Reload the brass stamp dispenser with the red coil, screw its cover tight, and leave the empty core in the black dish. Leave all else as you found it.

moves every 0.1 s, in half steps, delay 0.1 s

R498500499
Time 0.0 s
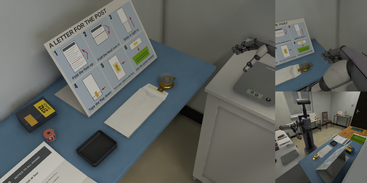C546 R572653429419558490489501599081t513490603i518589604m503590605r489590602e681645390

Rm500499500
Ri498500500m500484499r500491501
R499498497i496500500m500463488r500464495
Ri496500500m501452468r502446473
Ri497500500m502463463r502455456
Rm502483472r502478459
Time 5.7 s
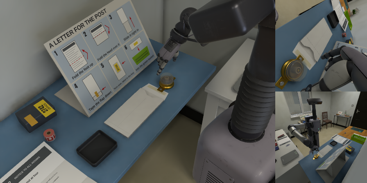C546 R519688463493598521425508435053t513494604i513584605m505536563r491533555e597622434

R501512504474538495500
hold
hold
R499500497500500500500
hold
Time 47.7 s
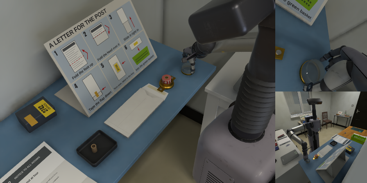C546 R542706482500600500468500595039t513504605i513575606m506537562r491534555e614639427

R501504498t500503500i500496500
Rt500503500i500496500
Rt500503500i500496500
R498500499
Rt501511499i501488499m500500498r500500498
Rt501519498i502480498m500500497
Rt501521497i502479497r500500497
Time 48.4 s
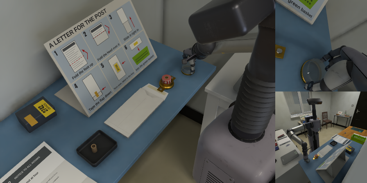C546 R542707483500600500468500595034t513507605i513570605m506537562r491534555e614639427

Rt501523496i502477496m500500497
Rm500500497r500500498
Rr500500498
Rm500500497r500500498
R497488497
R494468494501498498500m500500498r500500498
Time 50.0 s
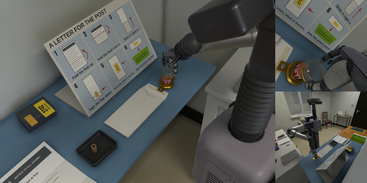C546 R521695465501600500445500583033t513509604i513569605m506538552r491535547e606635432

R494524494499500502500
hold
hold
hold
hold
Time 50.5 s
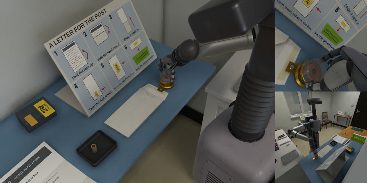C546 R519700463500600500444500583033t513509604i513569605m506538552r491535547e604635433

R500500500
R502504501
R502506501
R500508500
R501508498
R499508497
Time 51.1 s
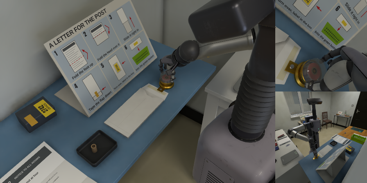C546 R519701464500600500444500583033t513509604i513569605m506538552r491535547e604636433

R499506497500508500500
R499502497500516500500
R501502498500530500500
R501502498501544498500
R501502498501566498500
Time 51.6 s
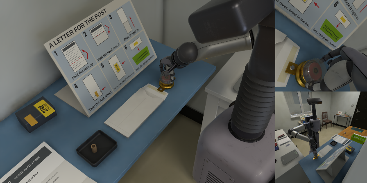C546 R519702464500600500453500588032t512509604i513570605m506538552r491535547e603635434

R499502496501588498500
R499502496500612500500
R499502496500632500500
R499502496500644500500t503522497r500501500e380498522
R499502496501648498500
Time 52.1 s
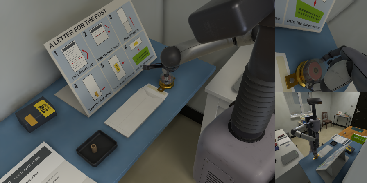C546 R519702464499600499522501598032t512509604i513570605m506538552r491535547e589633438

R499502496501650498500
R498502495499650497500e394502500
R498502495499650497500e397486492
R498502495501650498500e409482488
R497500497501650498500
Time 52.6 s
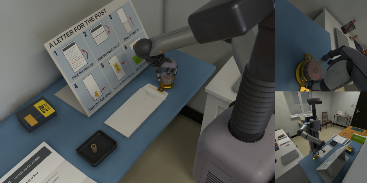C546 R520702464500600500596500529033t514509604i513569605m506538552r491536547e566633440

R497500497500650500500
R497502497500650500500
R497502497500650500500
R497502497500650500500
R497502497500650500500
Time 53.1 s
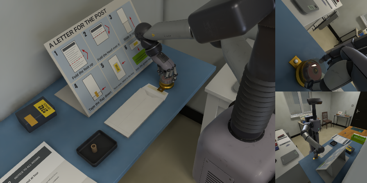C546 R519702464500600500572500431033t514509604i513569605m506538552r491536547e557635439

R498502499500650500500
R498502499499650502500
R498500499499650502500
R500500500499650502500
R500500500499650502500
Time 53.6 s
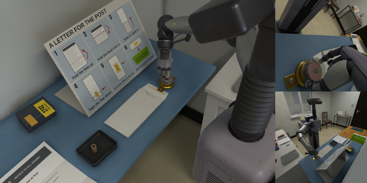C546 R519703464501600501466501406033t514508605i513569605m506538552r491536547e577637440

R500500500499648502500
R500500500499632504500
R500500500499608504500
R498500499499570504500
hold
